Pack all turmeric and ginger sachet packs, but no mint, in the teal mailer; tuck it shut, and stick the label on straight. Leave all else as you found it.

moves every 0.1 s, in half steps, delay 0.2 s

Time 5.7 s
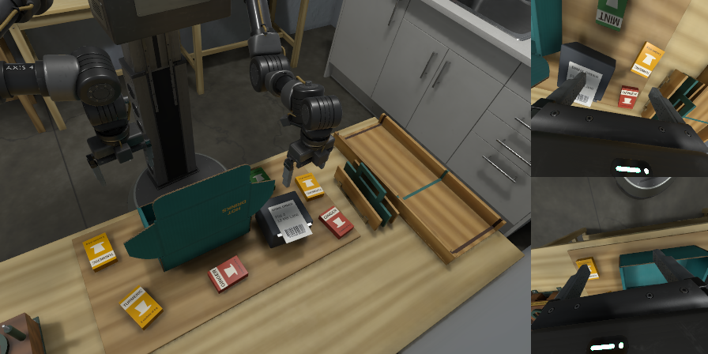C551 R434675389500600500581500559110e382593364 L546678398500600500581500559110e521648467

hold
R506478492498482496500e496474499 L502478497490500493500
R517444478496456489500e483430500 L505442494474500481500e500508507
R526410465490430483500e472390504 L507406490460500470500e503528530
R530390460486414479500e464376515 L509384492449500464500
R539382454482406481500e469378522 L510372490444500461500
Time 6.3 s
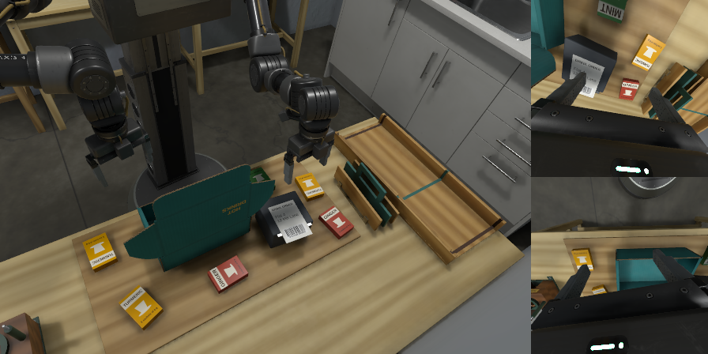C551 R436668386505600499569498572110e381587364 L547671397508599490581500559110e520649469

R546386452480404487500e482402521 L511368488444500461500
R561398448478404499500e522422514 L511368486446500459500
R574412445479404512500e568416513 L511366486444500461500
R592430444481408526500e624412515 L511372488448500463500
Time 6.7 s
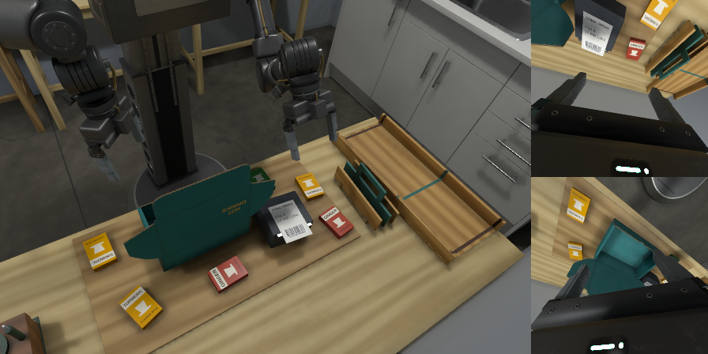C551 R444646377518598494513504599110e375565367 L549646395532584456581500559110e525653475

R605446444484410538500e673404532 L510382493451500466500
R607462450489418544500e698424546 L507416498465500476500
R600472453494428548500e703450560 L504456498481502488500
R570484467498452536500e651480548
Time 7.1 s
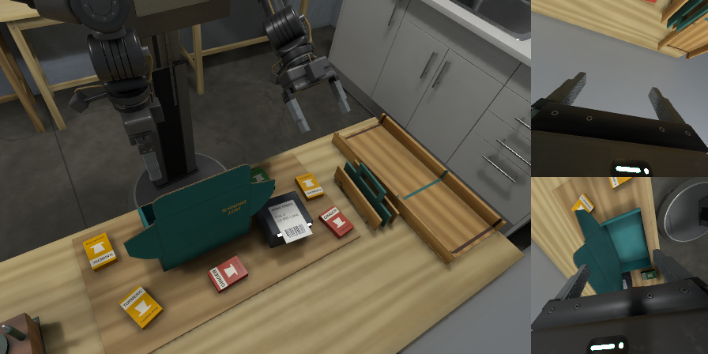C551 R461633366505599491452511587110e395548371 L550622393550554432581499559110e542649480

R533494482498476519500
hold
hold
hold
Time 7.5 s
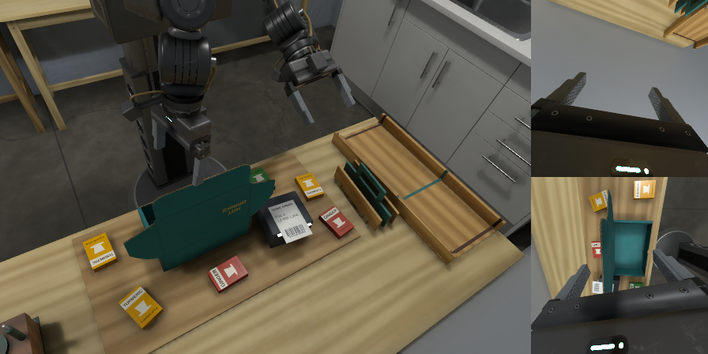C551 R474630360487598488428499570110e425541380 L551620393551550430581500559110e547646481

hold
hold
R504502501 L504502501
R502500501 L502500501
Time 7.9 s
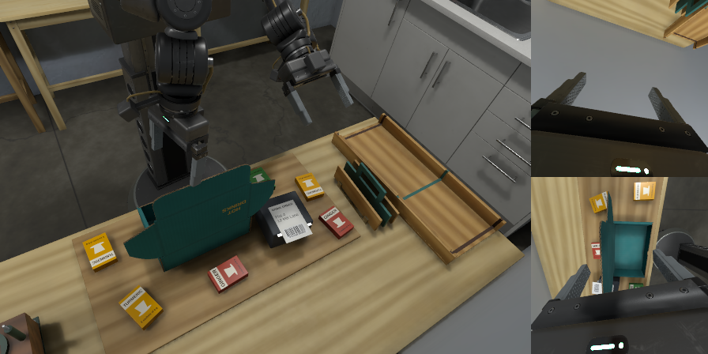C551 R473630360488598487428500570110e425541380 L550619393551550430581500559110e547646481

R502500501 L502500501
hold
hold
hold
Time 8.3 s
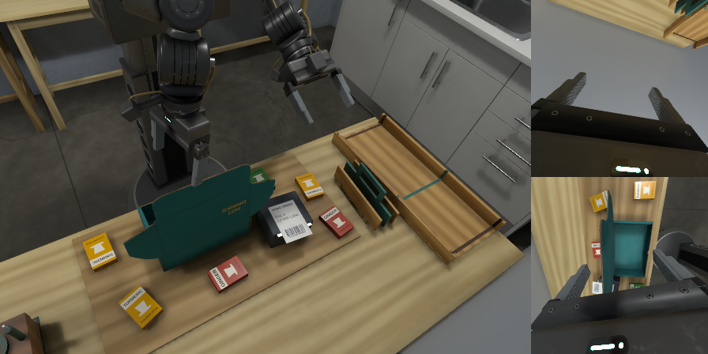C551 R474630360488598487428500570110e425542380 L551620393551550430581500559110e547646481

hold
L497496498500500497500
L490486490498504493500
L481472478495510486500
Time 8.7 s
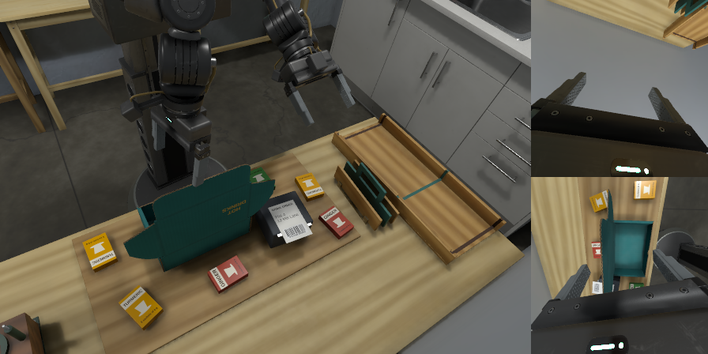C551 R474630361488598487428500570110e425542380 L551620393551550430581500559110e547646481

L470458467493518480500
L457444458490526473500
L440434450488532466500
L425430446487538460500
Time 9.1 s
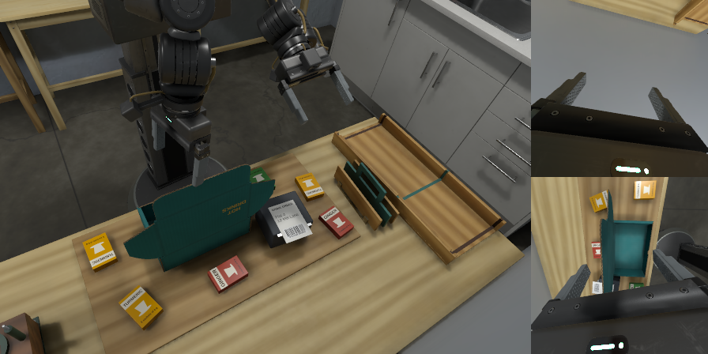C551 R474630361488598487428500570110e425542380 L547614388550542424585493552110e550642480

L411430446489544454500
L398438449491550448500
L389452454496554442500e535410474
L389472462501556438500e537400478
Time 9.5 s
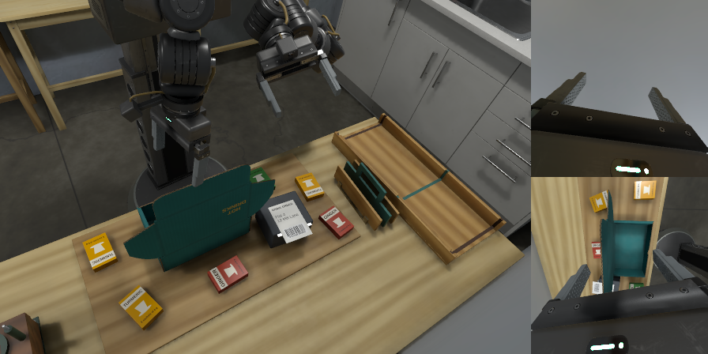C551 R474630361488598487428500570110e425542380 L532601378537524410591472530110e556630475

L396498472510558437500e533394482
L409524484517558438500e534380491
L418550499524560441500e532372497
L434576518536558449500e523366500
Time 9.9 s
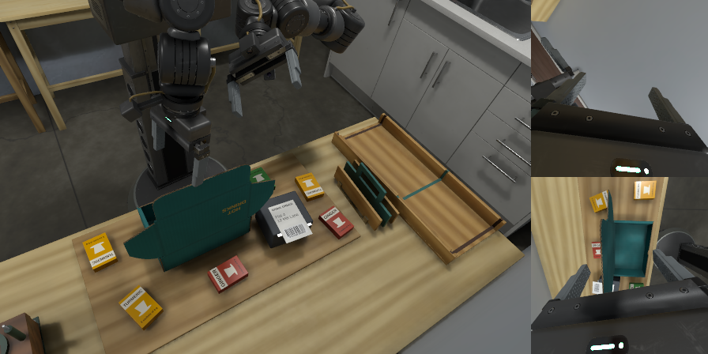C551 R474630360488598487428500570110e425542380 L511596371510516402577436497110e563611470

L461598538550552457500e514364501
L500610560562542464500e509362512
L540610580571528468500e502366517
L572600597575514474500e498376523
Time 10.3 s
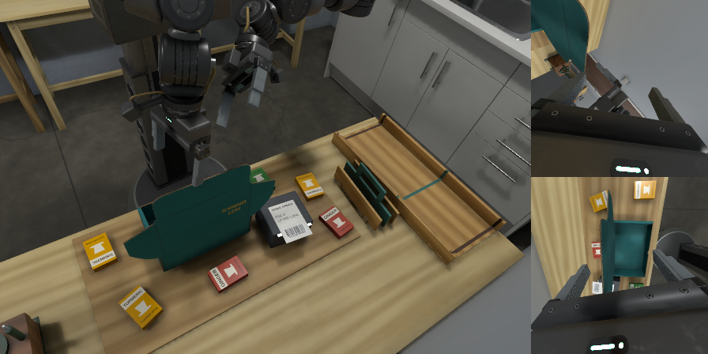C551 R474630360488598487428500570110e425542380 L501612375484541410544422456110e568586470

L597584610576498479500e492384527
L617562620574486481500e488394529
L624536625570474483500e486400532
L623512630566468485500e482406534
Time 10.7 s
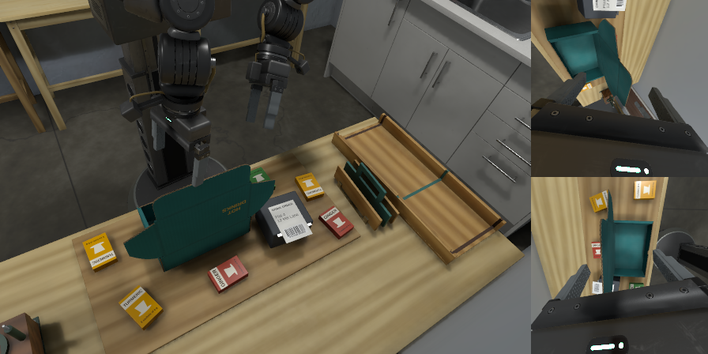C551 R474630361488598487428500570110e425542380 L515630394488580442529447420110e568562474

L614492628560462487500e479414534
L602478624554458488500e480424533
L586470615546458489500e480436530
L568464599539460492500e482446527
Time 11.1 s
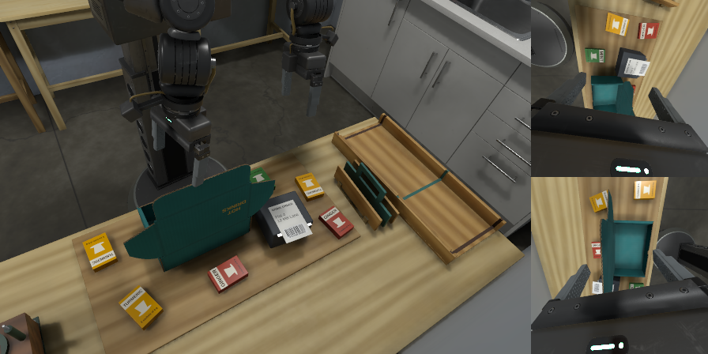C551 R474630360488598487428500570110e425542380 L539632419505598479545479413110e566544481

L552464584529464494500e484456525
L538468566524470495500e486464519
L524478548515480496500e490476513
L514486528510488497500e492486507
